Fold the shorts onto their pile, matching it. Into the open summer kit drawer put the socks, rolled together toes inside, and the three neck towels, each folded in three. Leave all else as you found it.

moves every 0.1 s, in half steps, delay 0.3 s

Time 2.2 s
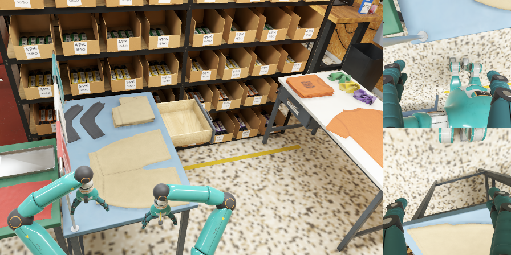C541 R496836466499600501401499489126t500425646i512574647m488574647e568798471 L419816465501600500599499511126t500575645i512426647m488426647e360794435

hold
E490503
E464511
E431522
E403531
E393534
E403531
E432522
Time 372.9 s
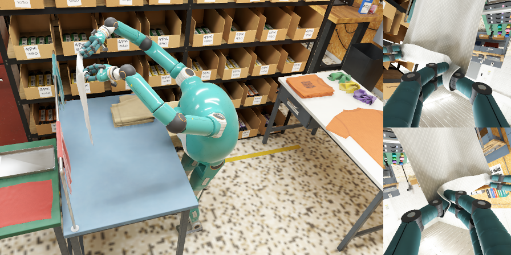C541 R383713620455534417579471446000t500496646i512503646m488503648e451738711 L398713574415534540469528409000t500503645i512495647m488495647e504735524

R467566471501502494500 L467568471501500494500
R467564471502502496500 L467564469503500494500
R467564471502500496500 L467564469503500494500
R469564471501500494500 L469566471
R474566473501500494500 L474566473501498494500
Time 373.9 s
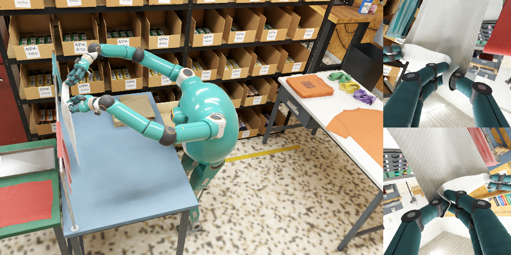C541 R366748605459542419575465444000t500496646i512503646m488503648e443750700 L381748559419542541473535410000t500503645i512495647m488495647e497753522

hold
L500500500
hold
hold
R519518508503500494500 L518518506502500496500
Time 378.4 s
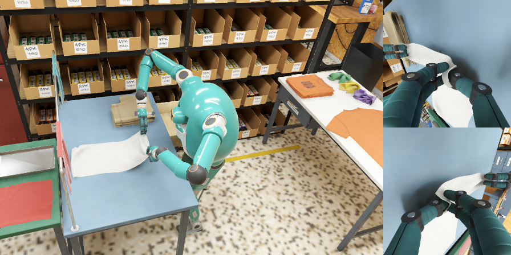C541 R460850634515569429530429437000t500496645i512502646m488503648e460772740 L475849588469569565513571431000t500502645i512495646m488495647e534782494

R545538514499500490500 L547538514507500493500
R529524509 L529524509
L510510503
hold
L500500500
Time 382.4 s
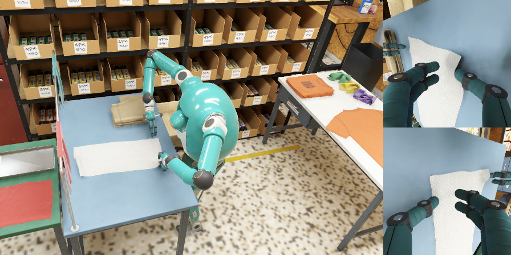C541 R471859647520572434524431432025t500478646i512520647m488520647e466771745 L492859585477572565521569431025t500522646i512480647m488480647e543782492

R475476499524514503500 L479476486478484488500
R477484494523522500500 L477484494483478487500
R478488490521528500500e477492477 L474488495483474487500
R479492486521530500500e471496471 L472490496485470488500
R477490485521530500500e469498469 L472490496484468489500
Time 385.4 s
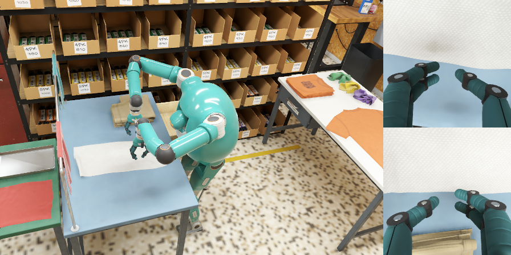C541 R442845631491600497405490469025t500478646i512520647m488520647e440765704 L458845581491599497595510530025t500522646i512480647m488480647e497774517

R500502500t500496500i500504500m500504500 L500502500t500504500i500496500m500496500
R498514499501500498500t500492500i500509500m500509500 L499514502501500498500t500509500i500491500m500491500
R499526498501500496500t500492500 L501526504502500494500t500508500
R499532498502500494500 L500532506502500494500
R499530498504500495500 L500530506502500494500
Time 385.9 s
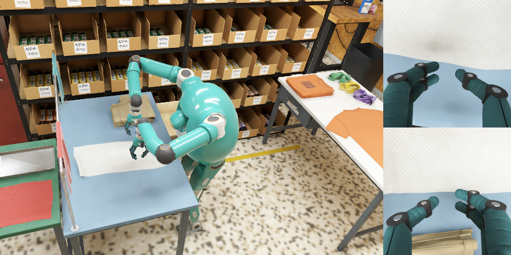C541 R442846631491600497405491469031t500475646i512523647m488523647e440766703 L459846581491600497595510531031t500525646i512477647m488477647e497775517

R501530498504500495500 L500530506504500495500
R501532498502500494500 L500532506504500495500
R501532498502500494500 L500532506502500494500e493514509
R499530498502500494500 L500530506502500494500
R499532498 L501530504
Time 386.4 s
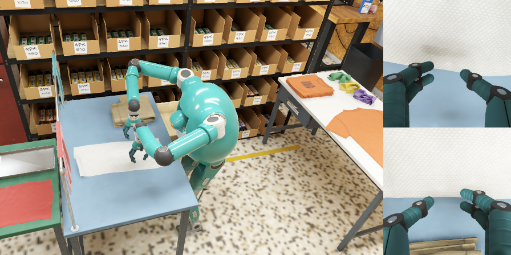C541 R442854630496600499405496469042t500470646i512529647m488529647e439770701 L459854583496600499595504531042t500530646i512471647m488471647e496780519

R501532498 L501532502501500498500
R500530500 L500532500
R500530500500500500500 L500530500
R500518500 L500518500
R500506500 L500506500
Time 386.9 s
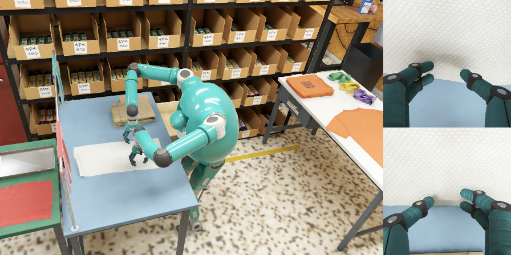C541 R442862630499600500405499469042t500470646i512529647m488529647e439776699 L459862584500600500595500531042t500530646i512471647m488471647e495785521

hold
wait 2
R500502500 L500502500
R500504500 L500504500
R500506500 L500506500
R500506500 L500506500
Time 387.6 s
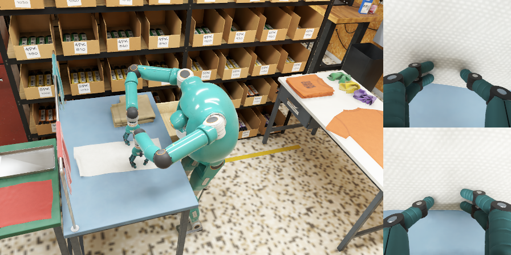C541 R442866630499600500405499469042t500470646i512529647m488529647e439779699 L459866584500600500595500531042t500530646i512471647m488471647e495787521

R502508501
hold
hold
R500506500t500505500i500495500m500495500 Lt500495500i500504500m500504500
R500504500
Rt500505500 Lt500495500
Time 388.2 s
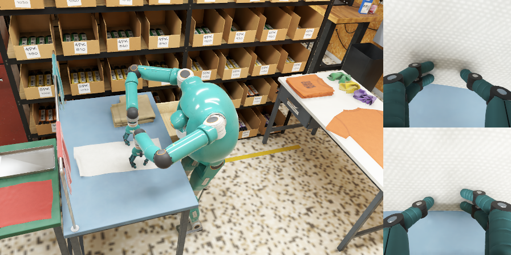C541 R442866630499600500405499469042t500470645i512529647m488529646e439779698 L459866584499600500595501531042t500530646i512471646m488471646e495787522

Rt500505500i500495500m500496500 Lt500495500i500504500m500504500
Rt500505500i500495500m500496500 L501504498t500495500i500504500m500504500
Rt500505500m500496500 Lt500495500i500504500m500504500
Rt500505500i500495500m500496500 Lt500495500i500504501m500504501
Rt500504500i500495500m500496500 Lt500495500i500504501m500504501
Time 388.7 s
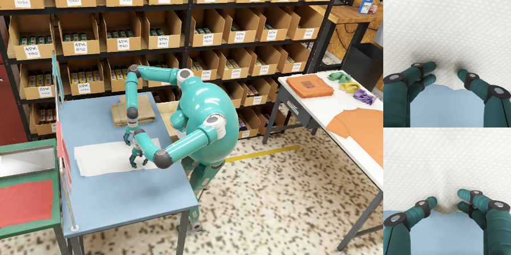C541 R442866629499600500405499469031t500476645i512524646m488524646e439779698 L459866584500600500595500531033t500525646i512475646m488475646e495787521

Rt500504500m500496500 Lt500495500i500504500m500504500
Rt500504500i500496500m500496500 Lt500495500i500505500m500505500
Rt500504500i500496500m500496500 Lt500495500i500505500m500505500
Rt500504500i500496500 Lt500495500
Rt500504500i500496500m500496500 Lt500495500i500505500m500504500
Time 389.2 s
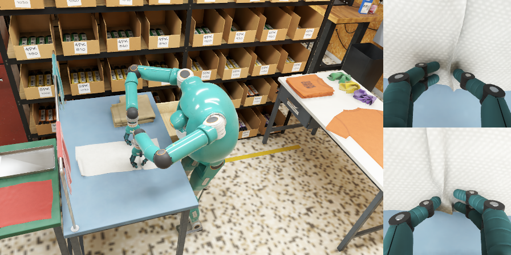C541 R442866629499600500405499469019t500482645i512518646m488518646e439779698 L459866584499600500595501531020t500518646i512481647m488480646e495787521

Rt500504500i500496500 Lt500495500i500505500m500504500
R499506502t500504501i500496501m500497501 Lt500495500m500504500
Rt500504500i500496500m500496500 Lt500495500i500505500m500504500
Rt500504500i500495500 Lt500495500i500505500m500505500
Rt500505500i500495500m500495500 L500506500t500494500i500505500m500505500
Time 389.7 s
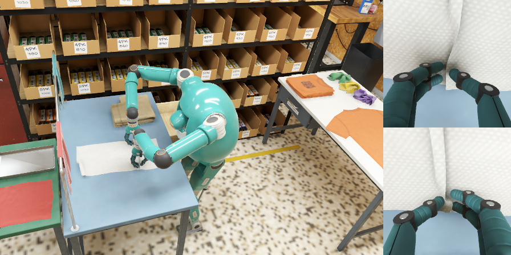C541 R442866629499600500405499469008t500488645i512512647m488513646e439779698 L459866584499600500595501531007t500511646i512487646m488486646e495787521

R499504502i500495500 Lt500494499i500506500m500505500
Rt500499500i500495500m500496500 Lt500498499i500506500m500505500
R500506500i500493500m500494500 L501506498i500502499m500506500
Ri500493499 Lm500507499
Ri500493499m500494499 Lm500507499
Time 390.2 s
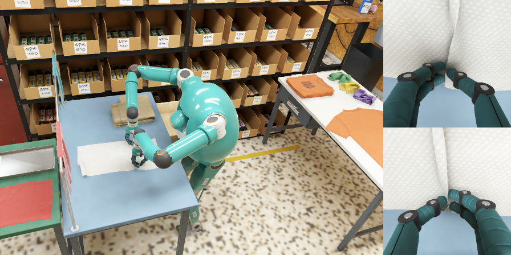C541 R442866629499600500405499469001t500492646i512509647m488510647e439779699 L459866584500600500595500531001t500508647i512490648m488490647e495787521

R503506503i500499499m500493499 L502504501t500494497i500505498m500505498
Lt500484492i500513495m500511494
R501504502t500507497i500494497m500495497 Lt500476486i500520491m500518490
Rt500517493i500486494m500489494 L501504498t500475484i500521489m500519489
Rt500525486i500479489m500482490 L501504498t500479487i500519490m500515492
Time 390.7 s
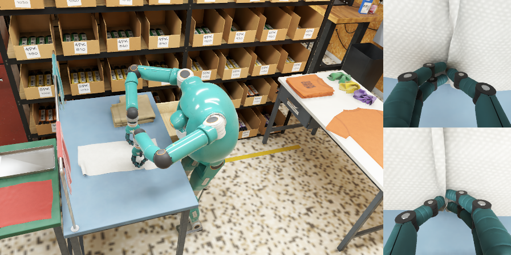C541 R442866629499600500405499469001t500488646i512505647m488505647e439779698 L459866584500600500595500531000t500507645i512492647m488496646e495787521

R499506502t500527485i500478488m500480489 Lm500512493
L500504500
Rt500526485 L500506500
hold
hold
R499506502
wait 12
R499504502
hold
R499506502
hold
hold
hold
hold
hold
hold
hold
hold
hold
hold
hold
R499504502
R499498502 L500498500
R499492502 L500492500
R499486502 L500486500
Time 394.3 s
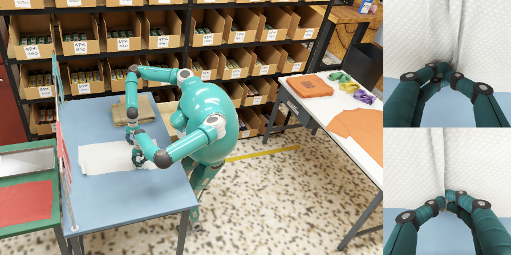C541 R442866629499600500405499469000t500489646i512503647m488505647e439779698 L459866584500600500595500531000t500501643i512494646m488502643e495788521

R500482500 L500482500
R500484500 L500482500i500512494m500513493
R500486500 L500486500t500483489
R500492500 L500492500
hold
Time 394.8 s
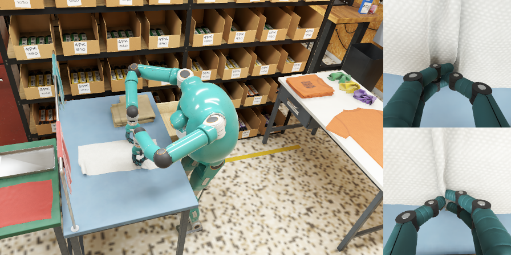C541 R442862630499600500405499469000t500489646i512503647m488505647e439777699 L459862584500600500595500531000t500499642i512502642m488501643e495785521

R500500500
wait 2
Lt500486491i500508495m500511494
Lt500492495i500503498m500506497
Lt500498498i500499501m500501500
L500502500t500501499i500496501m500498501
L500504500t500514502i500484504m500486503
L498506499t500528503i500469504m500474503
L498508499501498498500t500539503i500465504m500469503
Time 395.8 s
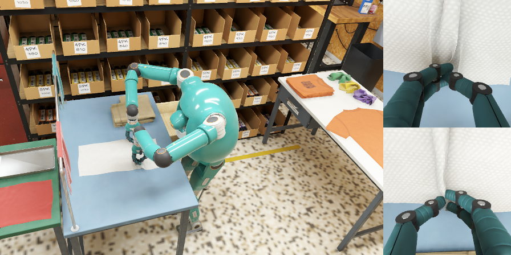C541 R442861630499600500405499469000t500489646i512503647m488505647e439776699 L459861584500600500595500531000t500500642i512501644m488500644e495785521

L498506501i500473502m500469501
Li500483500m500481500
L500502500t500506500
Lm500497500
hold
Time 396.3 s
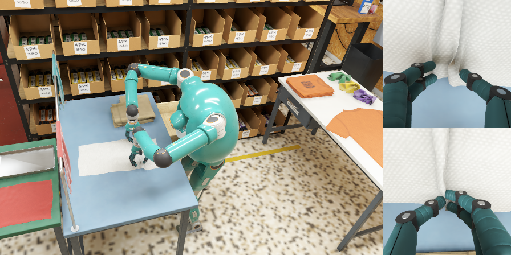C541 R442861630499600500405499469000t500489646i512503647m488505647e439776699 L459862584501600500595499532051t500536645i512468647m488468647e494786521

L500500500i500500499
Lt500499500
Li500501499m500501499
Lm500501500
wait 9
L500506500
L500512500
L500514500499502502500
L500514500
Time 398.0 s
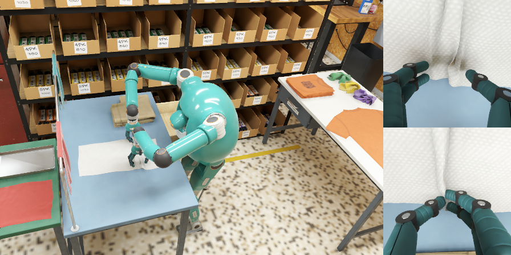C541 R442861630499600500405499469000t500489646i512503647m488505647e439776699 L459863584501600500595499532059t500539645i512463646m488463647e494786521

hold
hold
hold
hold
L500502500
